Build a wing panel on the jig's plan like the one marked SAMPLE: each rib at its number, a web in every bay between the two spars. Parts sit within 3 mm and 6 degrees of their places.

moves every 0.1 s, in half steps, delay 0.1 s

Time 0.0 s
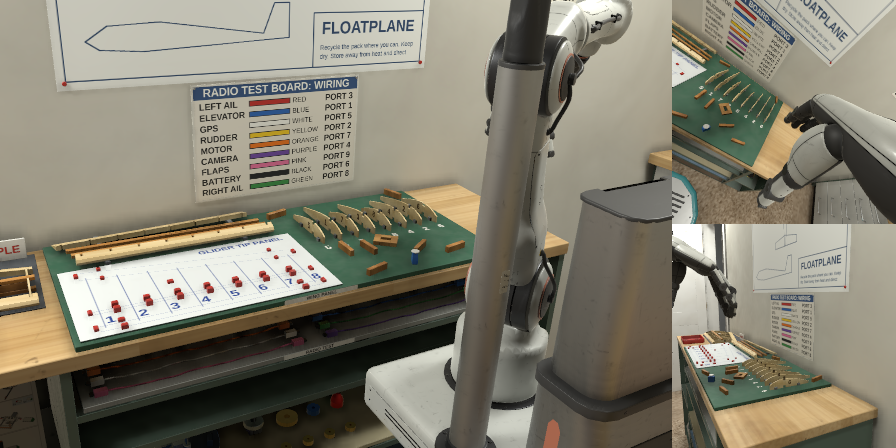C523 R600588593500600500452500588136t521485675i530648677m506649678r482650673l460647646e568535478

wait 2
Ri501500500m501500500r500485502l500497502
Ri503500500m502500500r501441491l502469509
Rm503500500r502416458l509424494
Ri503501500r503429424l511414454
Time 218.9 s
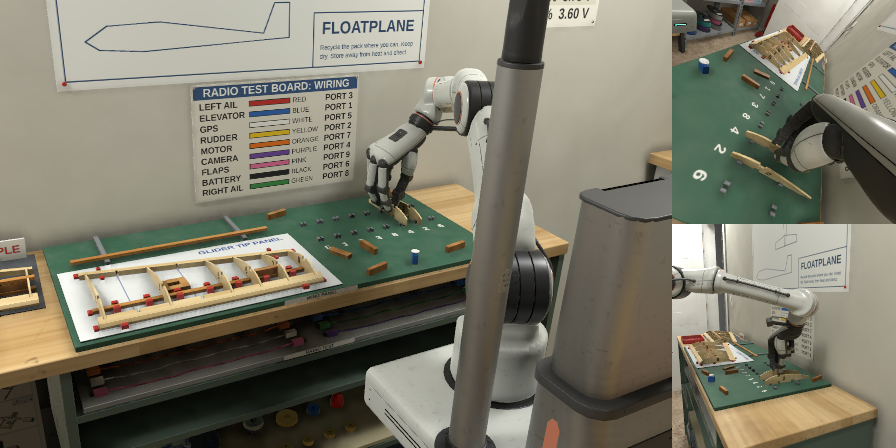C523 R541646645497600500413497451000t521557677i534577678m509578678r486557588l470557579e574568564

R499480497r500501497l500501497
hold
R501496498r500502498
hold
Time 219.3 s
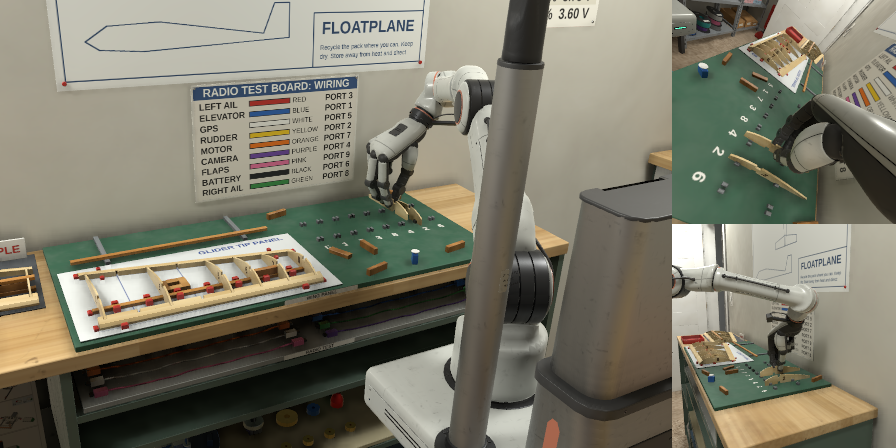C523 R541643645497600500413497451000t522556677i534577678m509578678r486558585l469558577e574567563

R501498498
R499494497
R496478492
R486462485
R464456464
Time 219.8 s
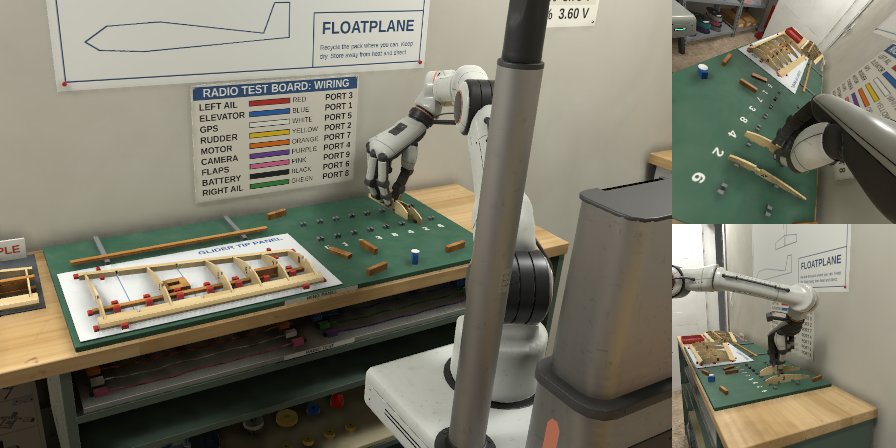C523 R540640644497600499413497452000t522556677i534577678m509578678r486559584l469558576e573565562

R443462441
R429474426
R426486422499500502500
R422494421
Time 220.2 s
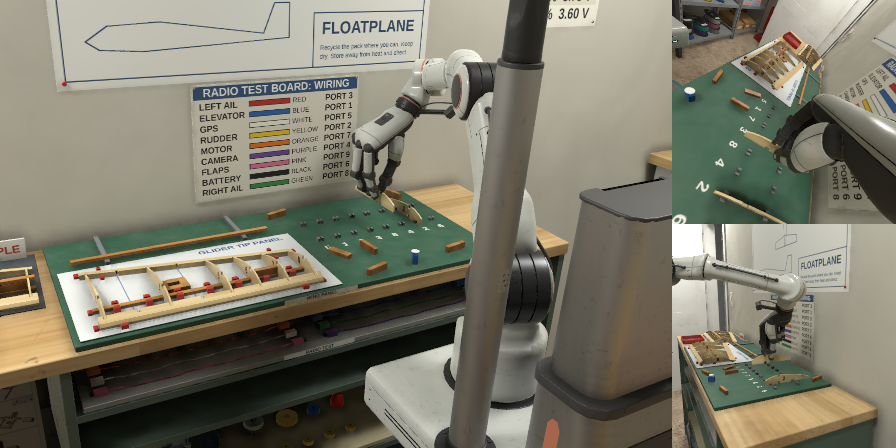C523 R527634631498600500413498451000t522556677i534577678m509578678r486559584l469558576e569553550

R424496422
R424498422499502502500
R426498422
R426496422
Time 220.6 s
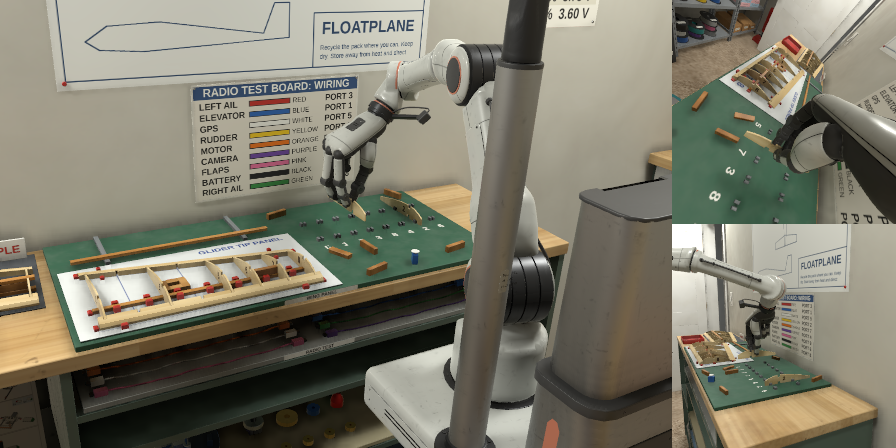C523 R510634615497600500412497452000t522556677i534577678m509578678r486559584l469558576e564546537

R424496422499500504500
R424498422
R428498423
R426498422499502504500
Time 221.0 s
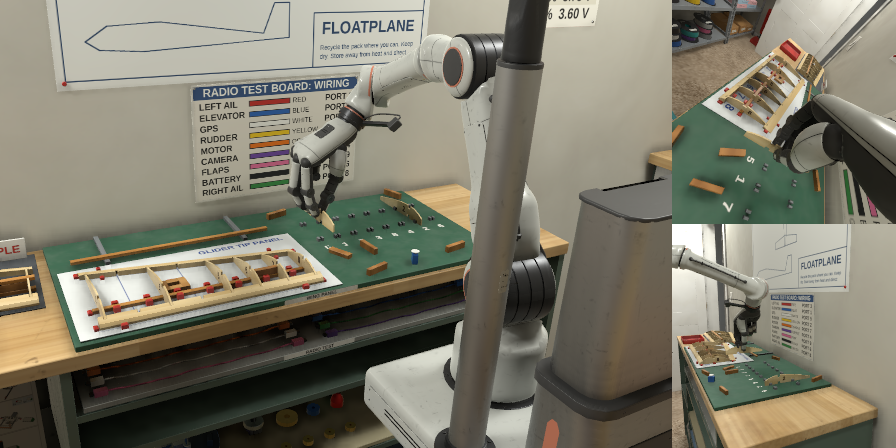C523 R493634598497600499412497452000t522556677i534577678m509578678r486559584l469558576e561541527

R426496422
R426496422
R426496422499500504500
R425498424
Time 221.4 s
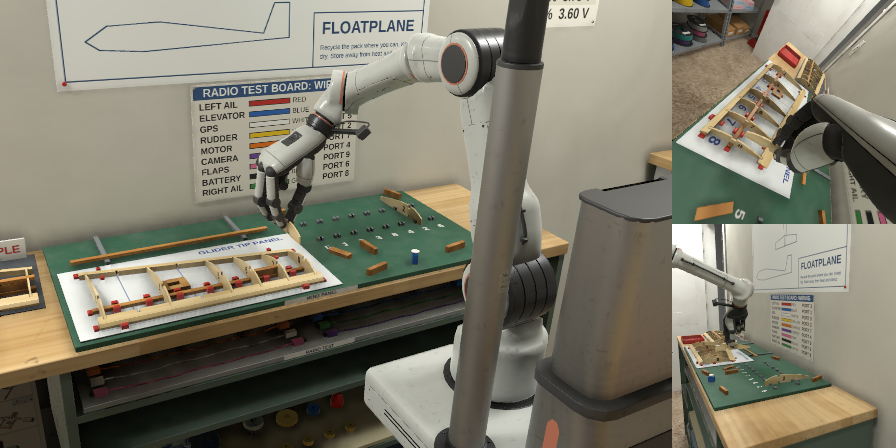C523 R474634579496600499412496453000t522556677i534577678m509578678r486559584l469558576e559539519

R425498424
R425498424
R427498425499502504500
R424498422
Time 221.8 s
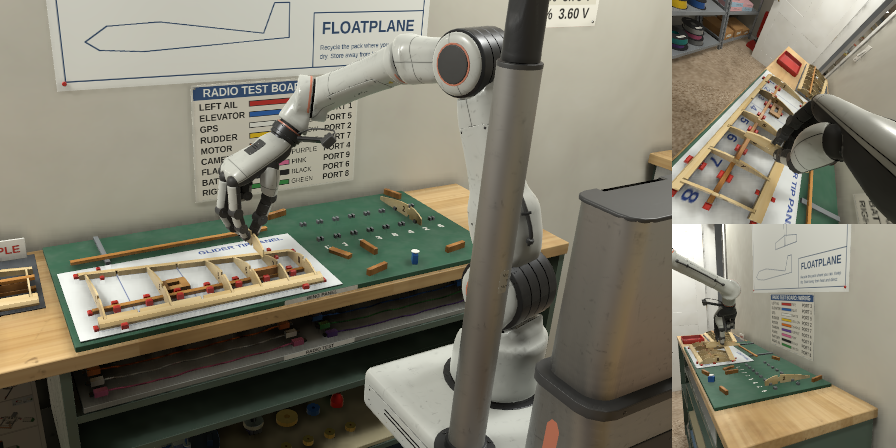C523 R459634564496600498412496453000t522556677i534577678m509578678r486559584l469558576e556538515

R425502424
R430510428501500504500
R439518438
R460524458
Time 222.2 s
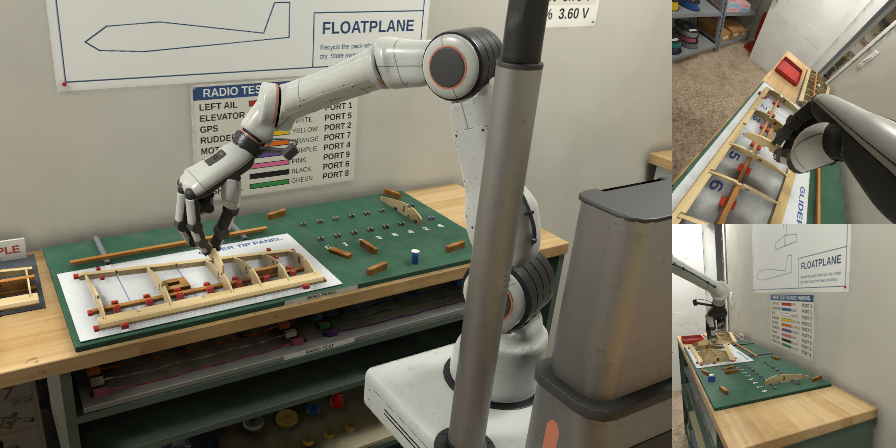C523 R443636548495600498412495454000t522556677i534577678m509578678r486559584l469558576e551539512

R480524478
R496514492
R500504500
hold
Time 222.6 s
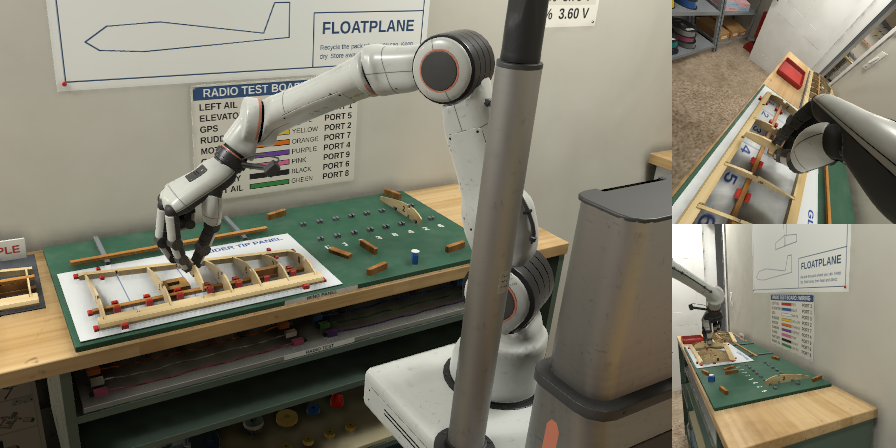C523 R438640544494600498412494454000t522556677i534577678m509578678r486559584l469558576e549540512

hold
R502498501499500502500
hold
R503500499
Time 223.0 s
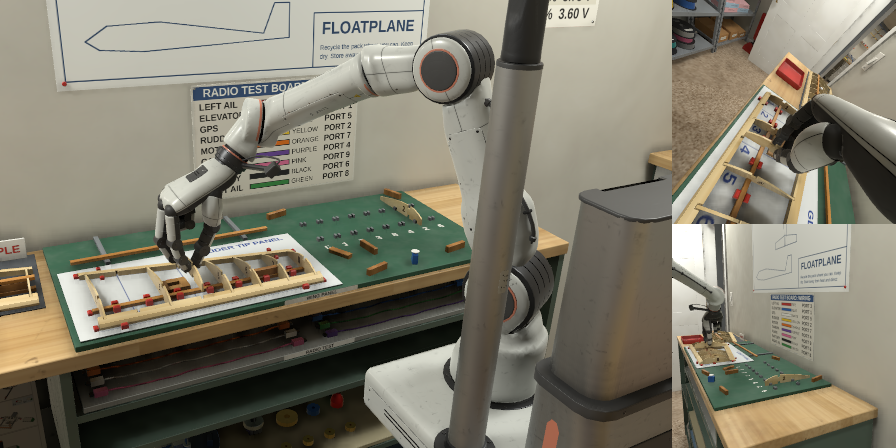C523 R438640544493600498412493454000t522556677i534577678m509578678r486559584l469558576e549540512

R503504497499498502500
R503508497
R503510499
R503508499
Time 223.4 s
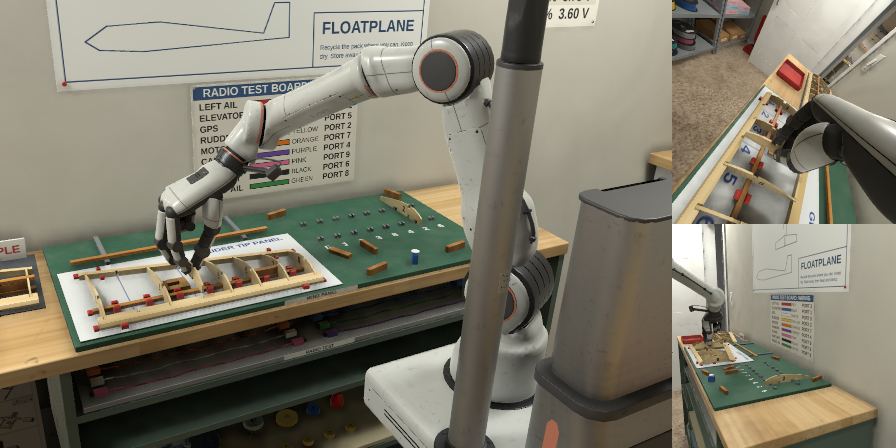C523 R438641544493600498412492453000t522556677i534577678m509578678r486559584l469558576e549540513

R503508499
R503508499
R503508499
R503508499
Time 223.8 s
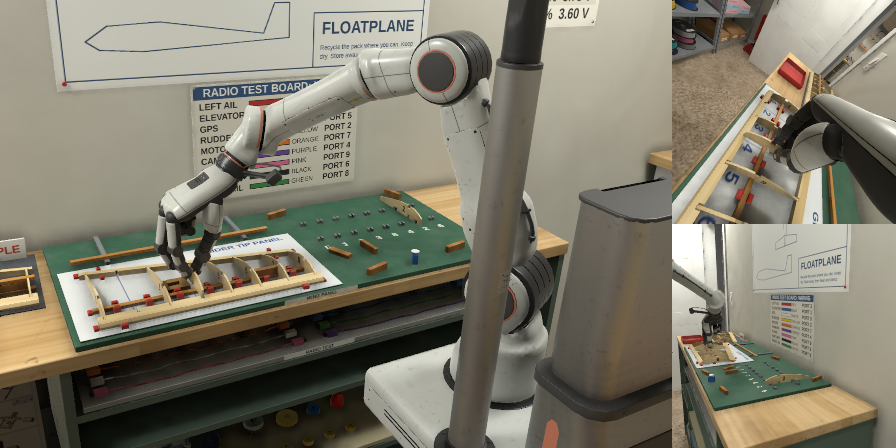C523 R438644543493600498412492453000t522556677i534577678m509578678r486559584l469558576e548540513

R504508499
R504508499
R503508499
R503508499
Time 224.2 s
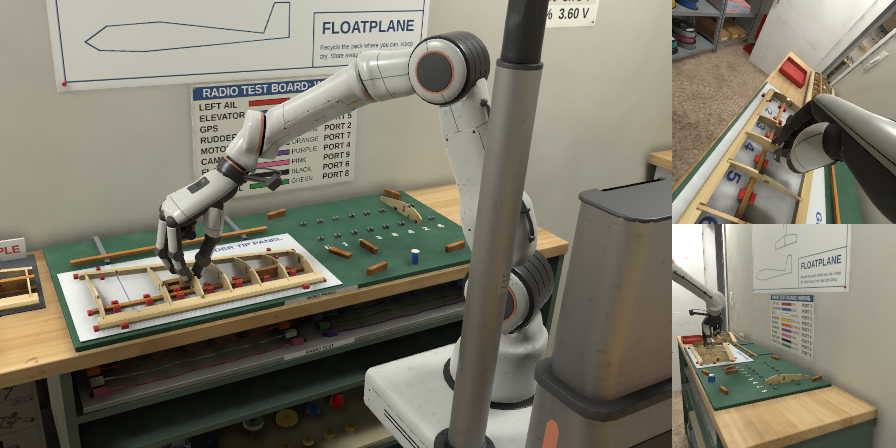C523 R438646543493600498412492453000t522556677i534577678m509578678r486559584l469558576e547540513

hold
hold
hold
hold
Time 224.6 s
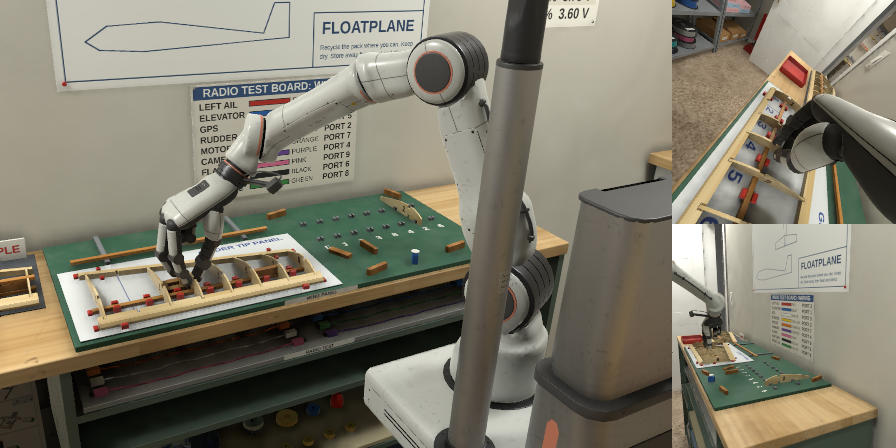C523 R438647543493600498412492453000t522556677i534577678m509578678r486559584l469558576e547541514

hold
R504496501
hold
hold
hold
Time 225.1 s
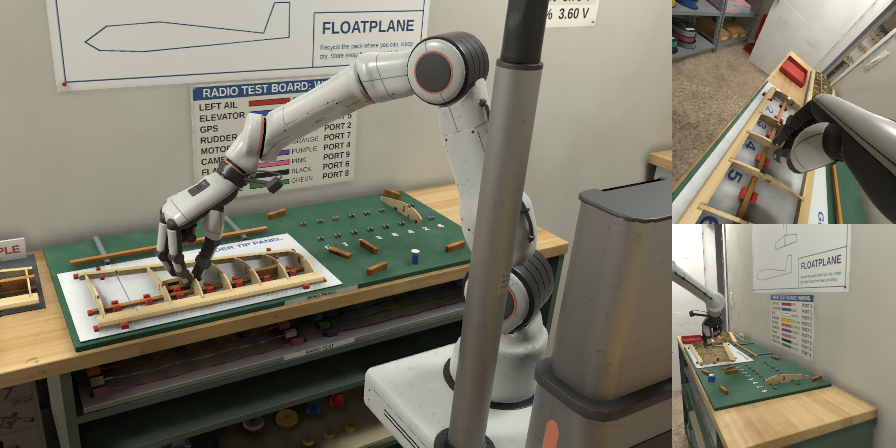C523 R438647543493600498412492453000t522556676i534578678m509578678r486559584l469558576e547540514

Rt501503499i499498499
R504496499t500501500i500499500m500499500
R504494499t500499500i500501500m500501500
R502492501t500498500i500502500m500502500
R502490501t500497500i500502500m500502500
R504484499t500497500i500503500m500503500
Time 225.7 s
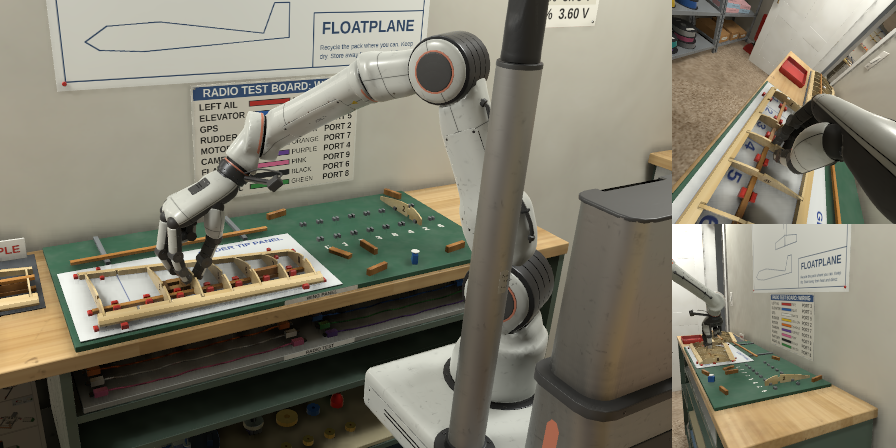C523 R439645544493600498412492453004t522555677i534580678m509580678r486559584l469558576e548540513

R508466503t500494500i500505500m500505500r500499503l500499502
R515452512
R537452534l500499502
R563464556r500500503l500500502
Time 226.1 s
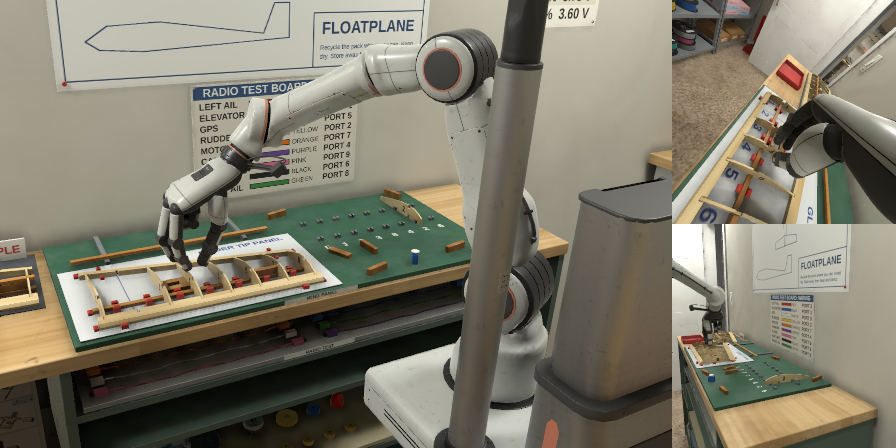C523 R442637547492600498412492453014t521549677i534584678m509585678r486558587l469557578e552539512

R575480569l500500502
R580492573r500500503l500500502
R581498576r499500503l501500502
R579500575501498496500r499500503l501500502
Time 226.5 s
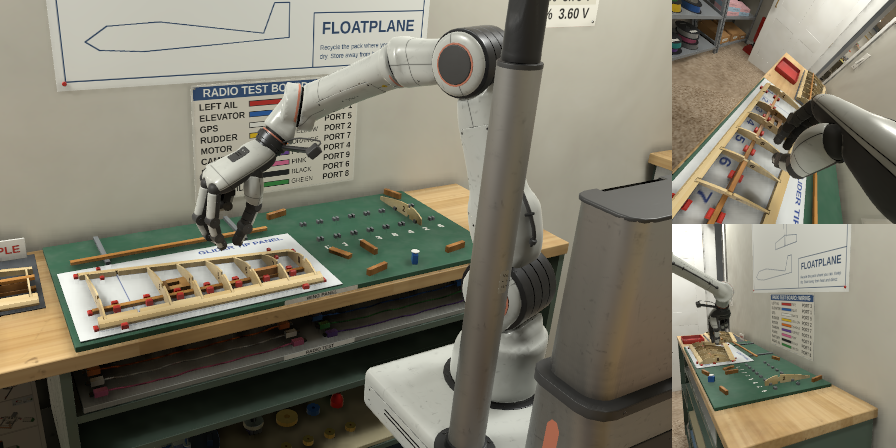C523 R459634563491600498412491453014t522549677i534585678m509585678r486558591l469557581e558538514

R578500573r500500503l501500502
R580500573r500499502l500500502
R579500575499500496500l500499502
R580500573
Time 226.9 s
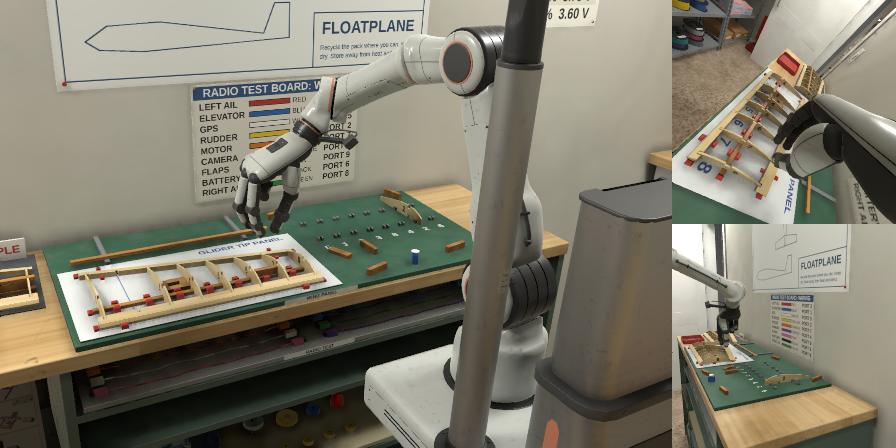C523 R476634579492600498412492452014t522549677i534585678m509585678r486557594l469556584e560538519

R580500573l501499501
R580500573
R579502575
R579502575501498496500
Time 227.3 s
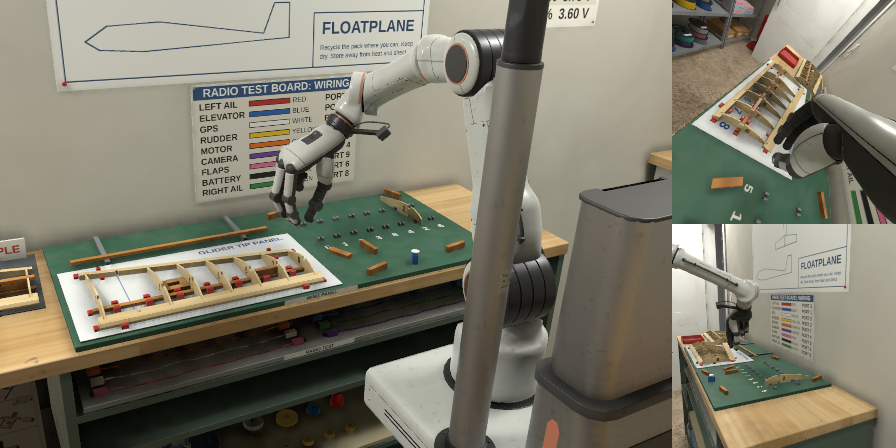C523 R493634595493600498412493453015t522549677i534585678m509585678r486557594l470555585e563541527

R581502576
R580500573
R580500573499500496500
R579500575
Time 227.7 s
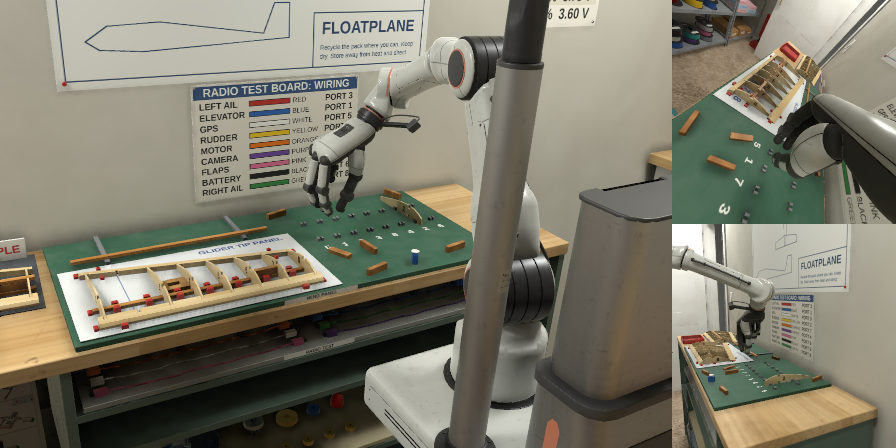C523 R513634614494600498413494452015t522549677i534585678m509585678r486557594l470555585e566545537

R577502575
R580502573
R582502574501498496500
R580502573
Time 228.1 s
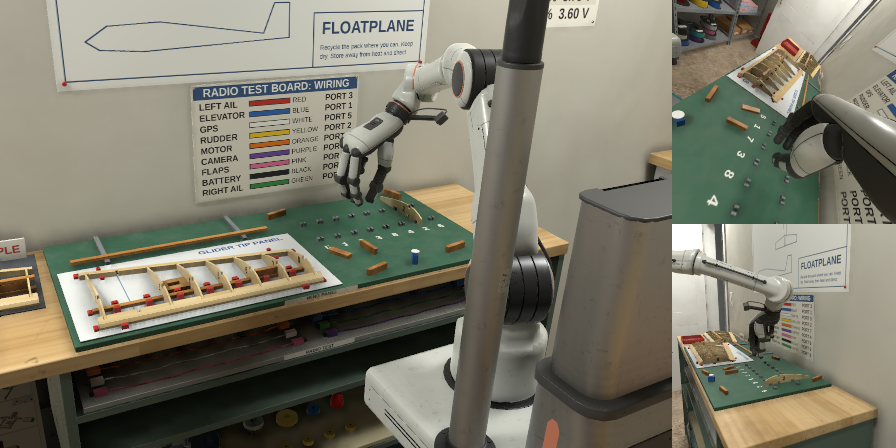C523 R528634628495600498413494452015t522549677i534585678m509585678r486557594l470555585e570553549

R577504575
R576506572
R572514566
R566522560
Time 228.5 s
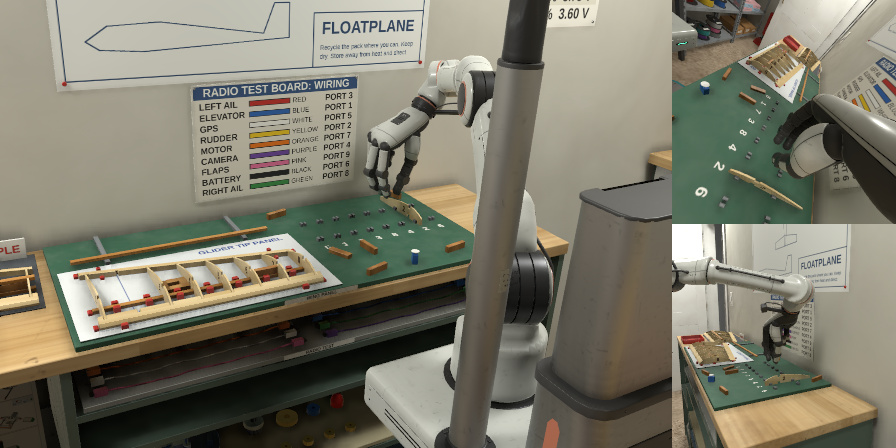C523 R544636643495600498413495451015t522549677i534585678m509585678r486557594l470555585e576566563

R543528541
R520528520
R505516504
hold
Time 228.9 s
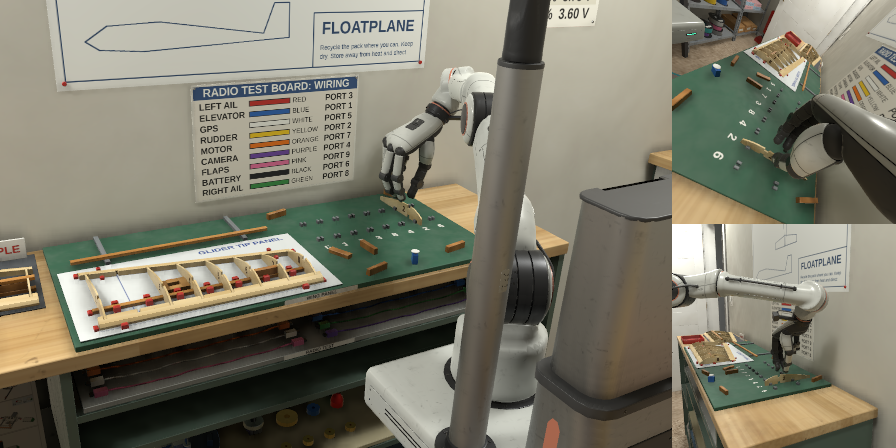C523 R550641649496600498413495452015t522549677i534585678m509585678r486557594l470555585e578574568

hold
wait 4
R499498497
hold
R499498497
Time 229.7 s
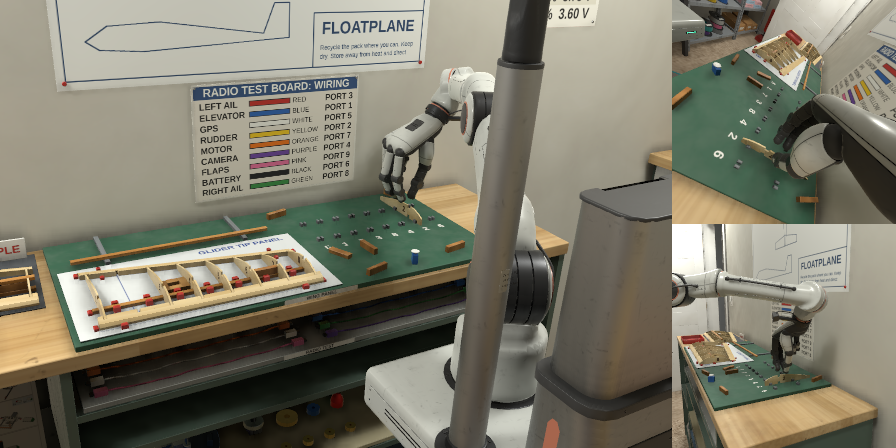C523 R550641649496600498413496452015t522549677i534585678m509585678r486557594l470555585e578574568

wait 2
R500508500
R501516503501500498500
R501522503
R500522500503500499500
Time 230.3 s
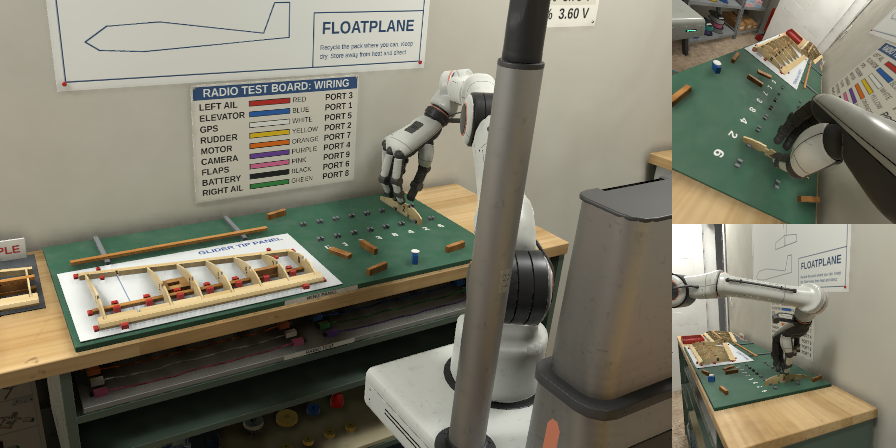C523 R550644650497600498413496452015t522549677i534585678m509585678r486557594l470555585e578575569

R501522498
R499514496
R499508496
hold
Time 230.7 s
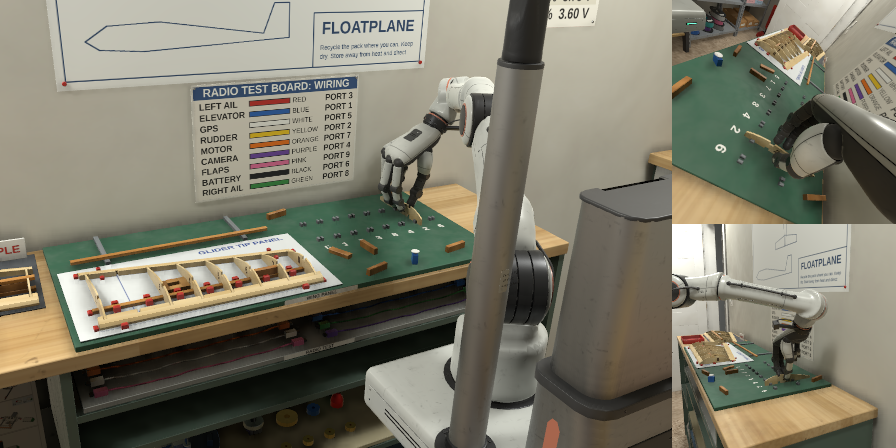C523 R550648650497600499413497451015t522549677i534585678m509585678r486557594l470555585e578574569

R501498498
hold
Rt500502500i500496500m500497500
Rt500505500i500494500m500494500
Ri500494500
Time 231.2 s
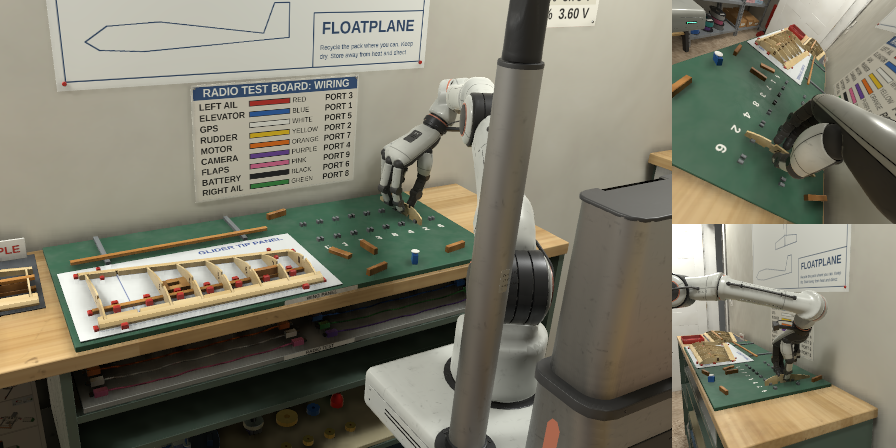C523 R550648650497600499413497451012t522550677i534583678m509584678r486557594l470555585e578574569

Rt500504500i500494500m500494500
Rt500504500i500494500m500494500
Rt500504500m500494500
Rt500501499i499498499m500499499
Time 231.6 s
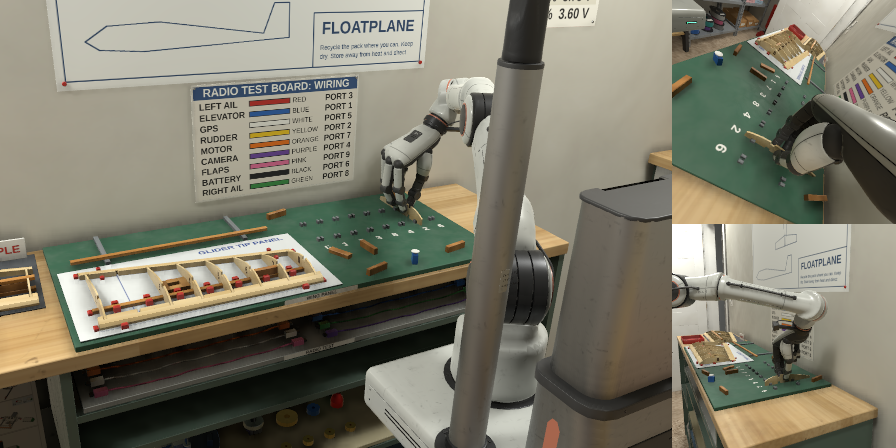C523 R550648650497600499413497451000t522554677i535576679m509576679r486557594l470555585e578574569

Rt500505498i499497498m499498498r500500497l500501498
Rr500500496l501500496
Rt500506498i499496499r500500496l501501496
Rr500500496l501501496
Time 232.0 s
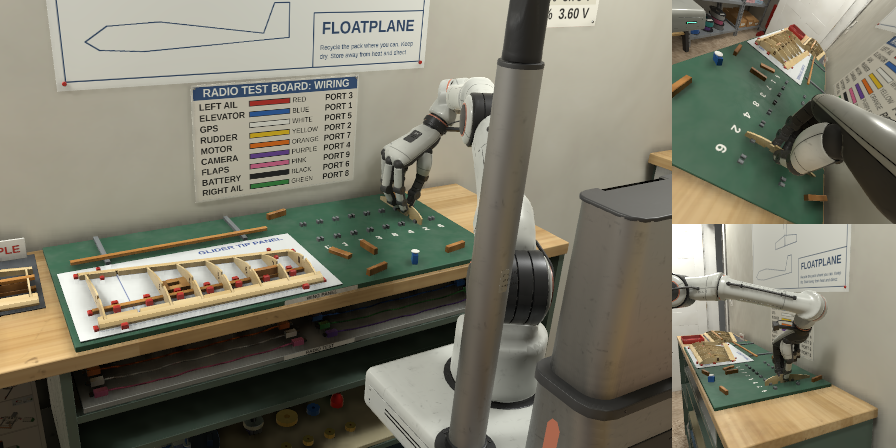C523 R550648650497600499413497451000t521554676i534575678m509576678r486557591l470556582e578574569

R501494498r500500496l500501497
R501492498r500501496l500501497
R501488498
R501484498
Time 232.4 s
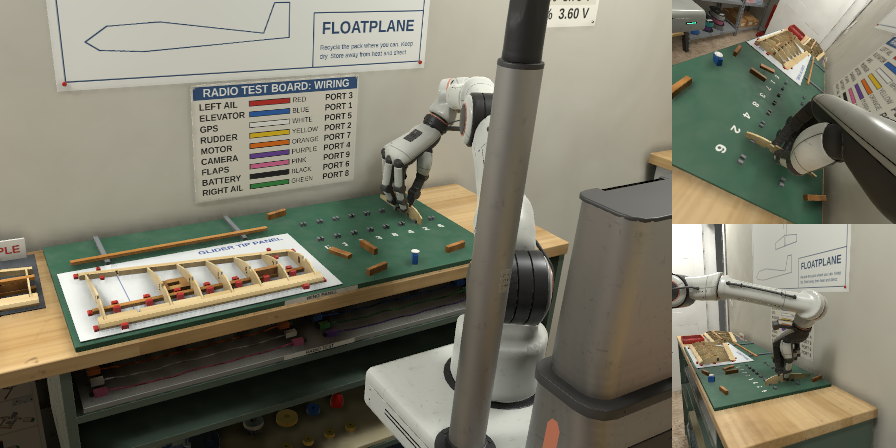C523 R550647650497600499413497451000t521554676i534575679m508576678r486557586l470557578e578574568

R499480497r500502498l500500499
R499480497
R499486497
R501494498
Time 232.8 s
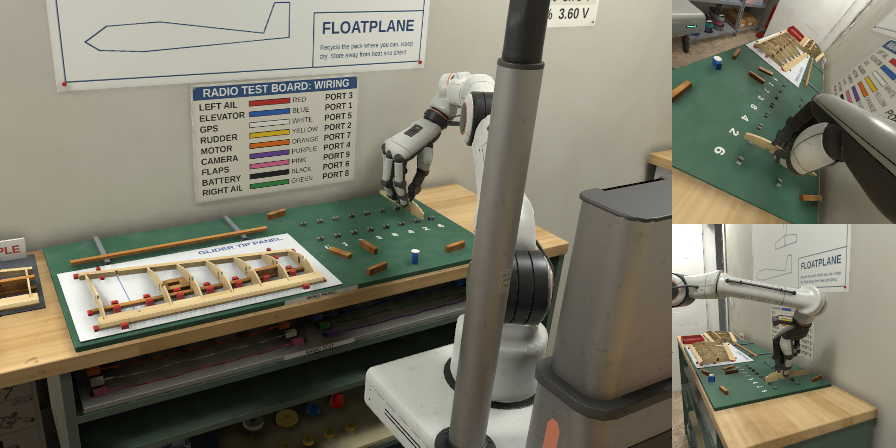C523 R550644650497600499413497451000t521554676i534575678m508576678r486559584l469557576e578574568

hold
hold
R494478494
R486460486
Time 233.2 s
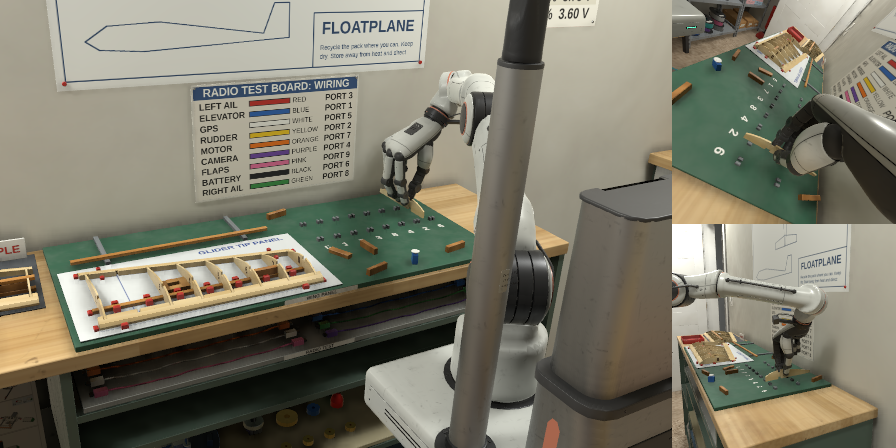C523 R550642650497600499413497452000t521554676i534575678m508576678r486559584l469557576e578573568

R465454466
R442464447
R427474436
R423484430
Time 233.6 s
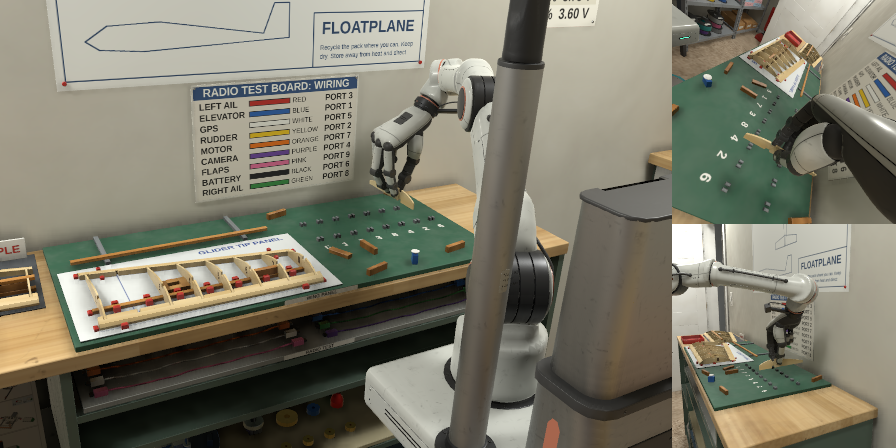C523 R537634638498600500413498451000t521554676i534575678m508576678r486559584l469557576e573562559

R422492427497502501500
R422496427
R421498429
R421496429
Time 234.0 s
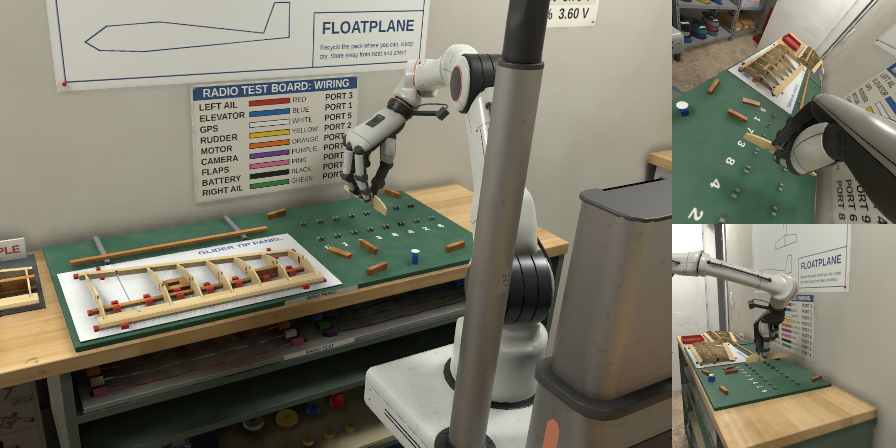C523 R519634623498600499412498452000t521554676i534575678m508576678r486559584l469557576e568551546

R425496431
R425498431499500504500
R423498430
R423498430499502504500
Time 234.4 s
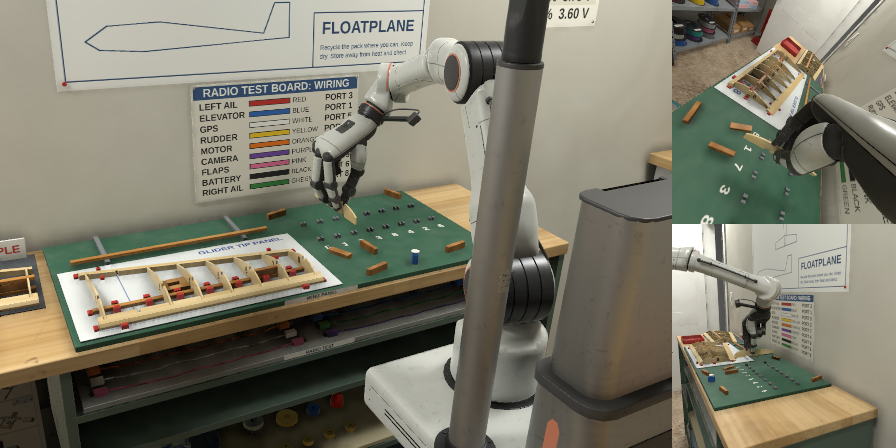C523 R504634610497600498412497452000t521554676i534575678m508576678r486559584l469557576e563545536

R421496429
R423496430
R423498430499500502500
R423498430
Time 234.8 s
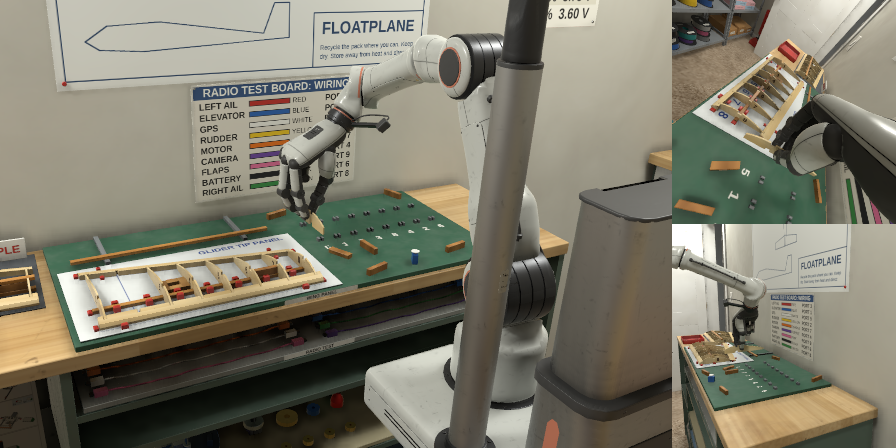C523 R485634593497600498412497453000t521554676i534575678m508576678r486559584l469557576e560542528

R423496430499502504500
R425496431
R425496431
R425498431
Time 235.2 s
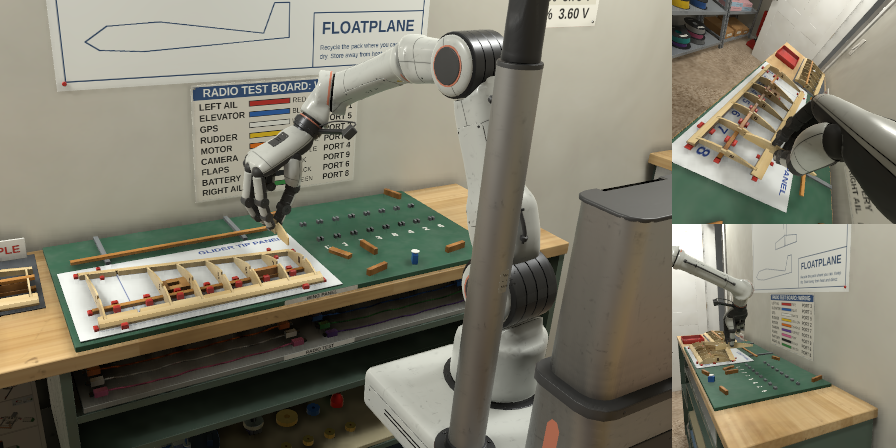C523 R470634579497600497412496453000t521554676i534575678m508576678r486559584l469557576e557540522

R423498430499500504500
R423498432
R423498432
R424496432499502504500
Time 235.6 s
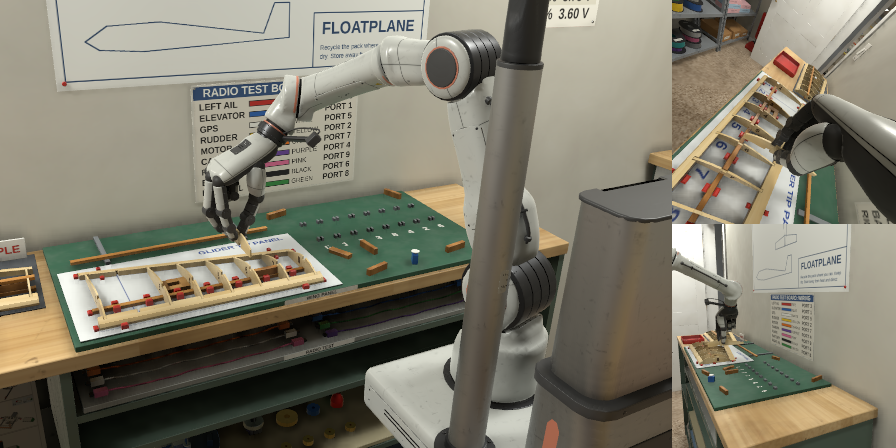C523 R452634564497600497412495453000t521554676i534575678m508576678r486559584l469557576e552540518

R423496430
R424498432
R423498432
R423498432
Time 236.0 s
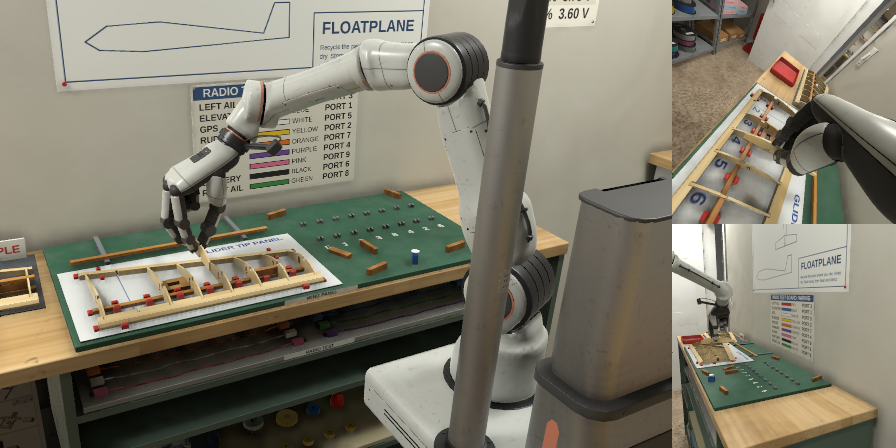C523 R435634549497600496411495454000t521554676i534575678m508576678r486559584l469557576e546542515

R423500432
R426504433
R431510437
R439518446
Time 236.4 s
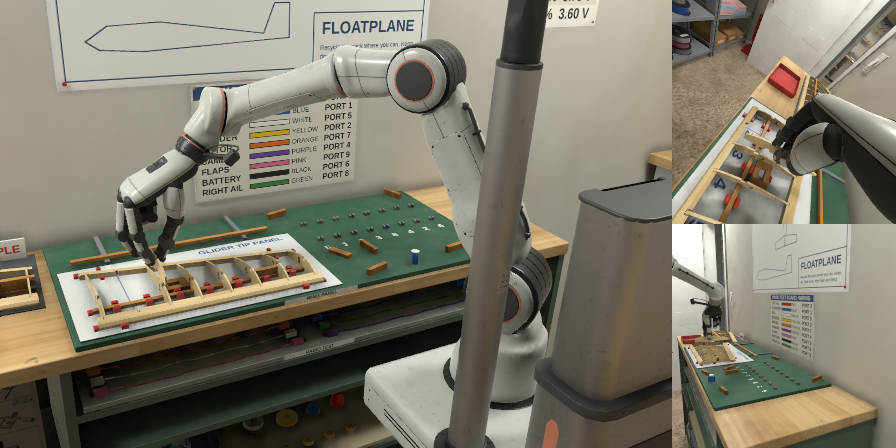C523 R419635534497600496411495454000t521554676i534575678m508576678r486559584l469557576e537545513

R459524466
R481522482
R496512494499502504500
hold
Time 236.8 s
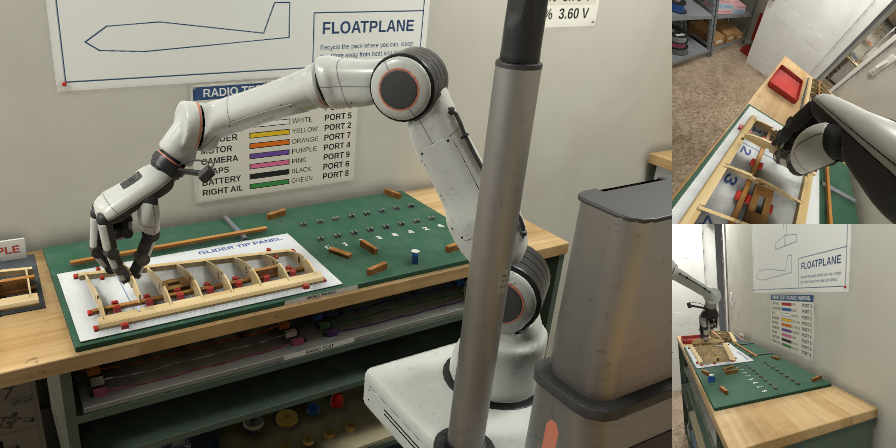C523 R413640529496600496411494455000t521554676i534575678m508576678r486559584l469557576e533547513

hold
hold
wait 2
R504496501
hold
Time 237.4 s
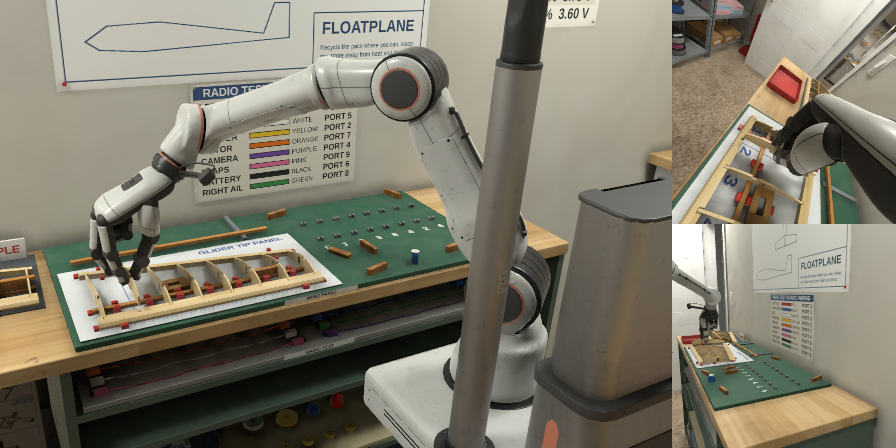C523 R413640529495600496411494455000t521554676i534575678m508576678r486559584l469557576e533547513

R504498501
hold
hold
R503498499
R501502496501500503500
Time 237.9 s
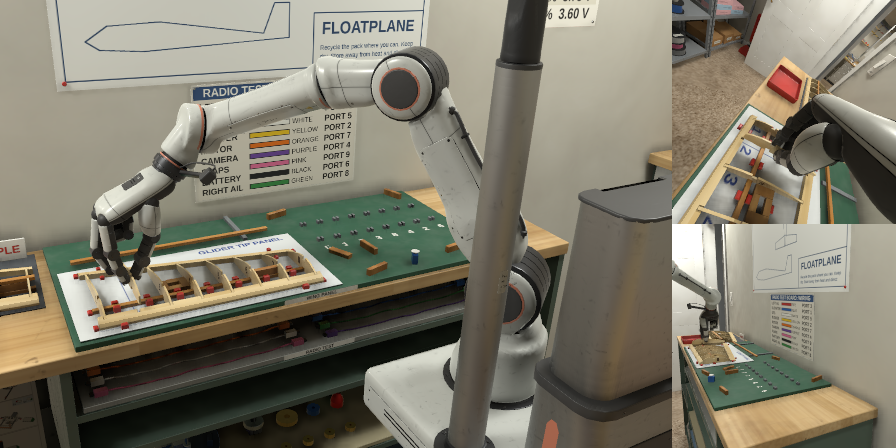C523 R413640530495600496411493455000t521554676i534575678m508576678r486559584l469557576e533547513

R501506496501500504500
R503508497
R503508499
R503508499
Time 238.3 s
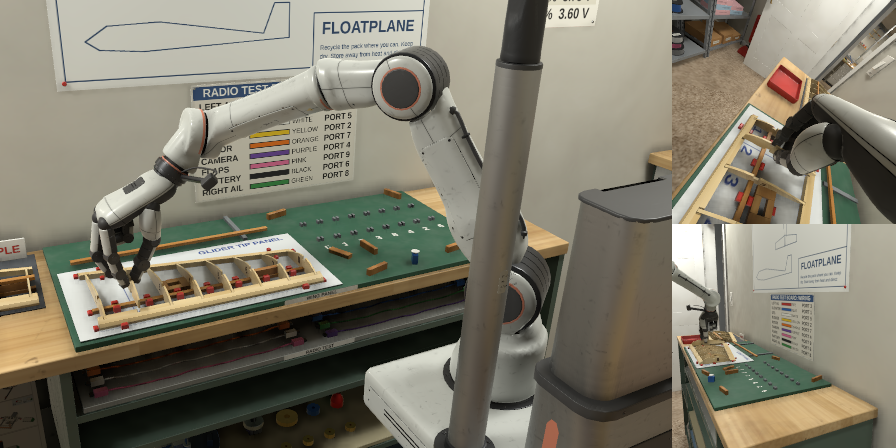C523 R412642529493600496411492455000t521554676i534575678m508576678r486559584l469557576e534547513

R503508499
R503508497
R503508497
R503508499
